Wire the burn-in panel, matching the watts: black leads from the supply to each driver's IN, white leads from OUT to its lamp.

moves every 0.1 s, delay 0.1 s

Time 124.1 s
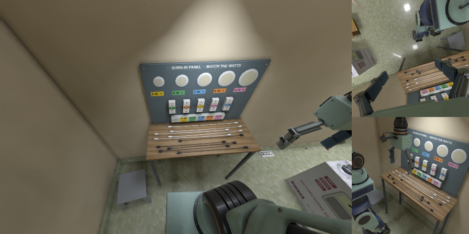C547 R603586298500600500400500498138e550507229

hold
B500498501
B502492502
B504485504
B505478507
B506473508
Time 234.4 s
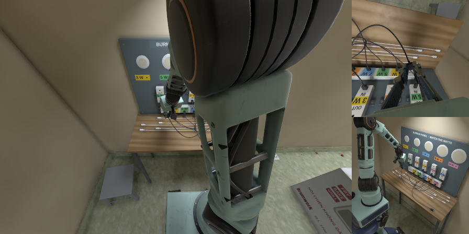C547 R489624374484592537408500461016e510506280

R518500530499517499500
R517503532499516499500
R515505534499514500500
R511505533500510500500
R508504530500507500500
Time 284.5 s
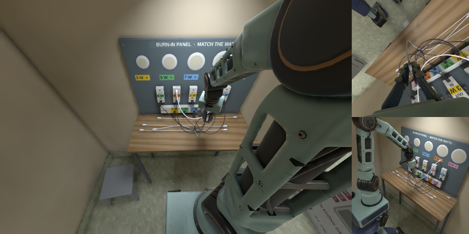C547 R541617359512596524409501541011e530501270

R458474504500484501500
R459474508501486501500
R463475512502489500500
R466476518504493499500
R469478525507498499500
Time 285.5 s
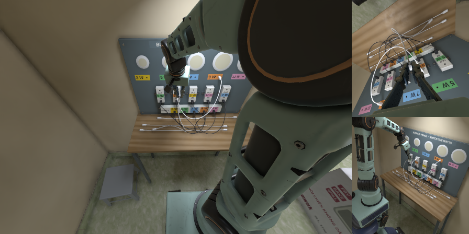C547 R504592382509590543402500520011e525502271

R480487536500492500500
R483489535496488501500
R484492533494486502500
R488494531495489501500
R492496526497493501500
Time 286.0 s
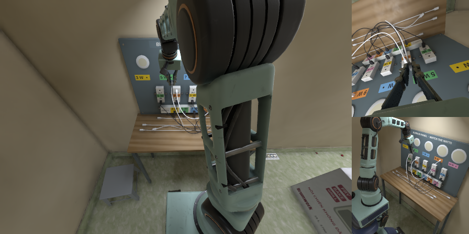C547 R494586401501592538400501502011e513508287

R496498519499496501500
R499500511
R500500504
hold
hold
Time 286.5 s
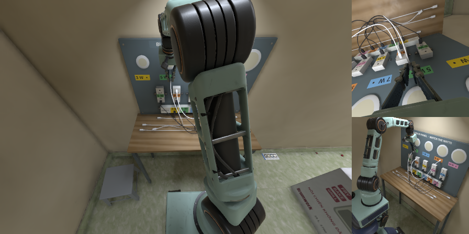C547 R492585408499593537400500497011e510513297

R502499503
R503499507
R502500509
R500501509
R499501509
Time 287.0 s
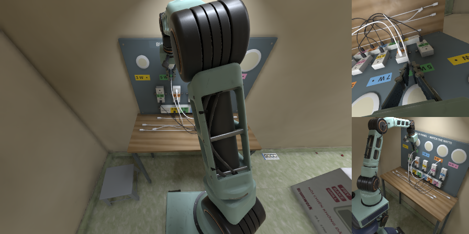C547 R493585411499593536400500497011e510514299

R500500509501500500500
hold
hold
R500500509
R500500512
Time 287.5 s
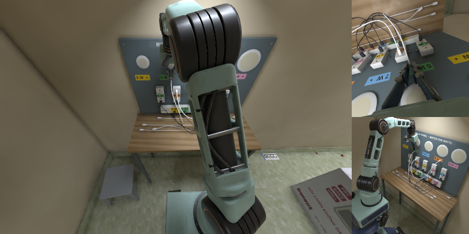C547 R493585413499593536400500497011e510515302

R500500514
R500500516
hold
hold
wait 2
R500500506
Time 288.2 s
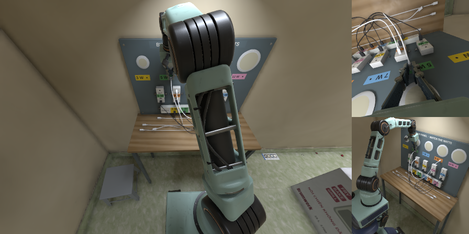C546 R493585415499594534400500497011e509517305

R501500500
R501500499
hold
hold
R501499500500500500510
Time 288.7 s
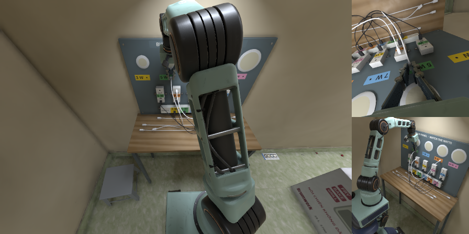C547 R493585414498593537400500497011e510515301

hold
hold
hold
R499499499
R499492497
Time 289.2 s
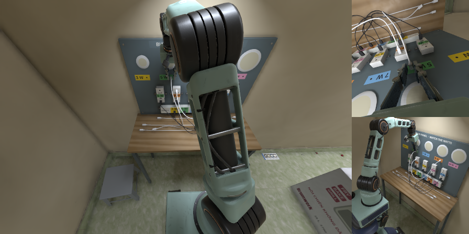C547 R493585414498593537400499497021e510515301

R499484493
R496479488501497500500
R492477485501493500500
R487481483502489500500
R484490482503486500500
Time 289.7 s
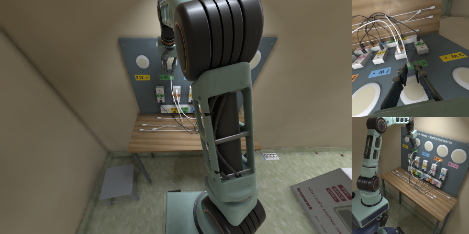C547 R491575408496592538401500490021e512512296

R481502481502484500500
R480513481501484500500
R480523482500485500500
R479529481499485500500
R480534481499485500500
